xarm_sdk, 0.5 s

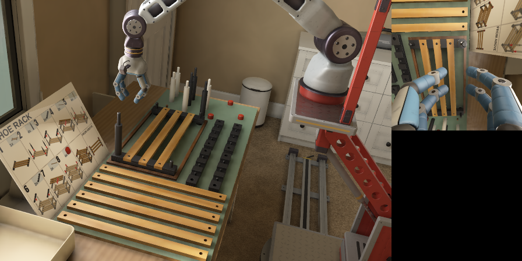R 807 224 250, 1 0 -100, 100 0 1, 33, tips 18 -24 146, 18 24 147, -18 24 147, -18 -24 146. Base. Camera 327 1425 855, 17 -86 -49, -96 -26 11
arm.set_servo_cartesian([807.3, 223.6, 250.1, 179.5, 0.1, 90.0])
arm.set_gripper_position(221)
arm.move_thumb(18.4, -24.4, 146.1)
arm.move_index(18.4, 24.4, 146.8)
arm.move_middle(-18.4, 24.3, 146.8)
arm.move_ring(-18.4, -24.1, 146.4)
base.move(0.0, 0.0, 0.0)

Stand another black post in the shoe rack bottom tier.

arm.set_servo_cartesian([765.0, 112.3, 248.0, 179.6, 0.2, 90.1])
arm.set_gripper_position(218)
arm.move_thumb(18.4, -24.2, 146.1)
arm.move_index(18.4, 24.2, 147.1)
arm.move_middle(-18.4, 24.0, 146.1)
arm.move_ring(-18.4, -24.5, 146.5)
